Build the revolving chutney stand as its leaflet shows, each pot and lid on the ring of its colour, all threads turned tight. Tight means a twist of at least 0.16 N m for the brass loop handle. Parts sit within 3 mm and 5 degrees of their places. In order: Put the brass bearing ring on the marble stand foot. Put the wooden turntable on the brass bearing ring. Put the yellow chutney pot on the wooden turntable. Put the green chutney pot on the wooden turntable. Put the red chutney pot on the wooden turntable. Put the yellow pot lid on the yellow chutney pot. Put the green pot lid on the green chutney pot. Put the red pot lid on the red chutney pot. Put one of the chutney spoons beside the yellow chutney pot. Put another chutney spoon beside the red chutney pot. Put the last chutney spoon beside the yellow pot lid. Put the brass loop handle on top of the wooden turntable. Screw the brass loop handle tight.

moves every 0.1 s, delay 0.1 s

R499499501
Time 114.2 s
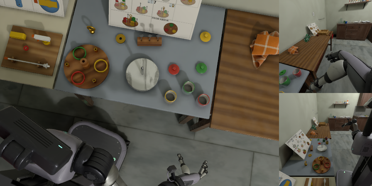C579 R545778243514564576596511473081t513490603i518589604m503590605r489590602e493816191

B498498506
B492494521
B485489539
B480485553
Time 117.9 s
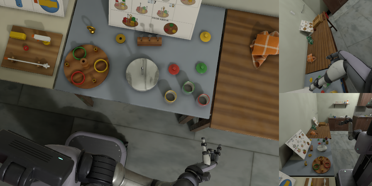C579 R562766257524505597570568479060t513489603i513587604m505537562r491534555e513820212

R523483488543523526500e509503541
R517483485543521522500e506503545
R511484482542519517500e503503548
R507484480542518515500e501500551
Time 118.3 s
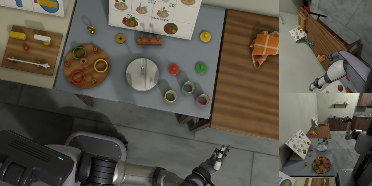C579 R572759252552472580541591505060t513489603i513587604m505537562r491534555e516820226

R506487478545518516500e500497553
R508493472551519520500e498492555
R512504466561522527500e496489557
R514516461569523533500e494485557
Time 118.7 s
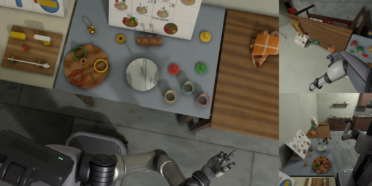C579 R576754243575451545528584546060t513489603i513587604m505537562r491534555e516820244

R514529463574523537500
R511537469576521538500
R507542478577520537500
R503544487576518535500e489468547
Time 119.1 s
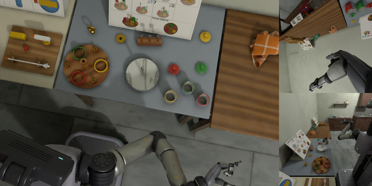C579 R582763229596475487521533592060t513489603i513587604m505537562r491534555e514814263

R500543497575517533500e488466542
R497541505572517532500e487463539
R495537513570516530500e486458537
R492532519567515529500e486454533
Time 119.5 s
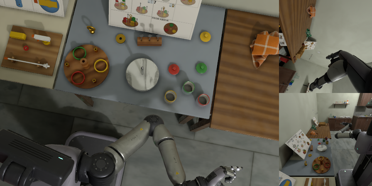C579 R582780226589537472542462583060t513489603i513587604m505537562r491534555e509802278

R491526523564515527500e486454527
R490521526560514526500e486454522
R490516527556514525500e485455519
R490511527552513524500
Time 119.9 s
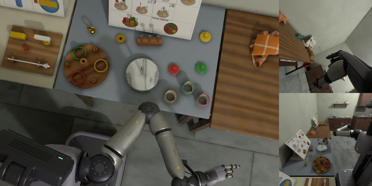C579 R579792234566575504571436530060t513489603i513587604m505537562r491534555e504787288

R490506527547512522500e485458512
R490503525543512520500e486460507
R491501523538511519500e486465506
R491499521534510517500e488466502
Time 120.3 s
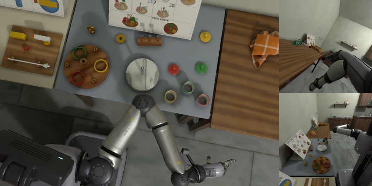C579 R576795243549579537586451489060t513489603i513587604m505537562r491534555e499772292

R492497518530508516500e489470502
R493497516525507514500
R494496513521506512500
R495496511517505509500
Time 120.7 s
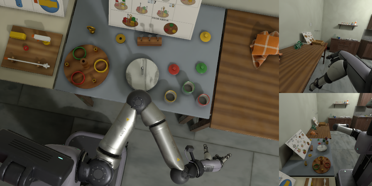C579 R573795251540568562591479464060t513489603i513587604m505537562r491534555e495761293

R495497508513504507500
R496498506509503505500
hold
hold
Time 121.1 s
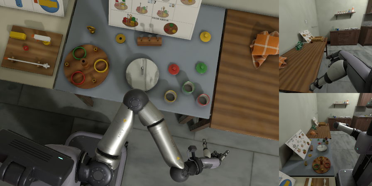C579 R571794255537558573590498456060t513489603i513587604m505537562r491534555e493755292

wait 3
R499498500
R498498500
hold
hold
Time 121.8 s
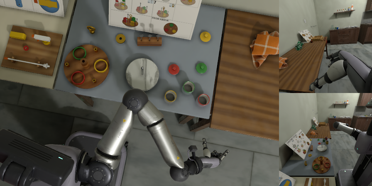C579 R571793256536558573590500456060t513489603i513587604m505537562r491534555e493754292

hold
hold
Re500488495
Re498471488
Re497457480
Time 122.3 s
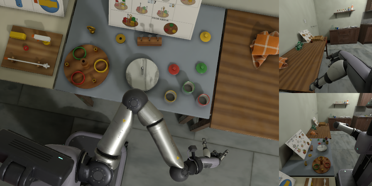C579 R571793256536558573590500456060t513489603i513587604m505537562r491534555e492753292

Re496452474
Re496453470
Re496456467
Re496458464
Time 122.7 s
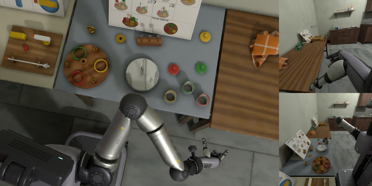C579 R571793256537557573590500456060t513489603i513587604m505537562r491534555e491738285

Re496461461
Re496464458
Re497468456
R497500504500499500500t500507501i500493500e496477466
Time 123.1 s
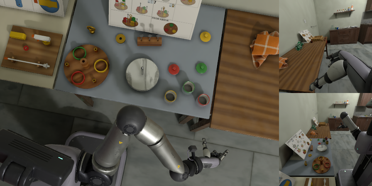C579 R571793256537557573590500456060t513489603i513587604m505537562r491534555e490724272

R493501512499497500500t500510498i500488493e494490487
R486503524498494500500t500512495i500487491e489499507
R479505537497491500500t500508494i500496494e482503518
R474506548497489500500t500504494i500499496e477504522
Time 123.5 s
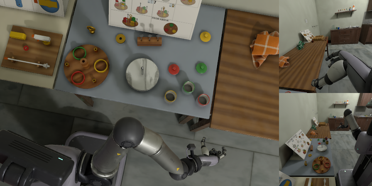C579 R569794259534558574591499458044t513499602i513575600m505537562r491534555e488719265

R470507554496487499500t500503499i500498499
R468508558496486499500t500507500i501492498m500500498r500500499
R467509559496486499500t500501498i500501500m501500500r500499500
R467509560496486500500t500500497i500502500m500500501
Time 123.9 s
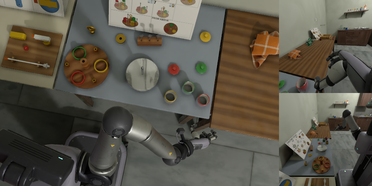C579 R560796274526561575595497469038t513504598i513573596m505537562r491534555e479721273

R467508560496486500500m500500501r500500501
R467508560496485499500
R466508559496485499500
R465509558495485499500e475505508
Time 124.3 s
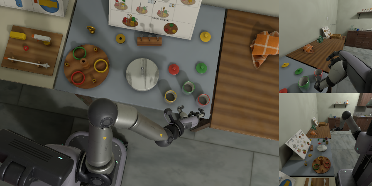C579 R549799294514564575599496486037t513506596i513573596m505537563r491534556e468723279

R465509558496485499500e483498499
R463508558496485499500e489495494
R463508557496485500500e495494493
R461508557495485500500e497495495
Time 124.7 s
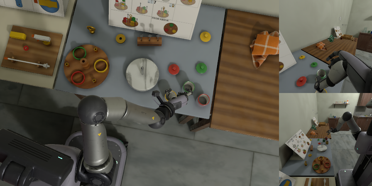C579 R535803317500568573600494505037t513505595i513573596m505537563r491534556e461724280

R460509556495485499500e499498498
R459509555496485499500e499501501
R459508554496485499500e500503503
R458508553496485500500
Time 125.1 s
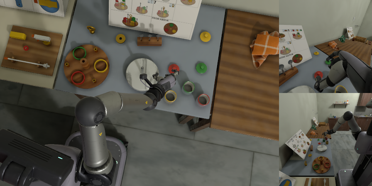C579 R521807336489573568597494523037t513505595i513573596m505537563r491534556e459723279

R457509553495485499500
R455510552495484499500
R454510551495484499500
R454511550496484500500
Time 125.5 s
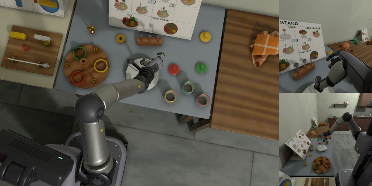C579 R509810352479576562592495538037t513505595i513573596m505537563r491534556e458726282

R454513549496485500500
R455517548496485499500
R457522546496486499500
R461527542496487499500
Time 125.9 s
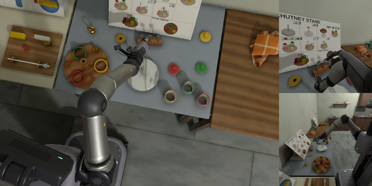C579 R492814369469579552584497555037t513505595i513573596m505537563r491534556e460731287

R467529535497489500500
R473529528498491500500
R480528521499493500500
R484528515499495500500
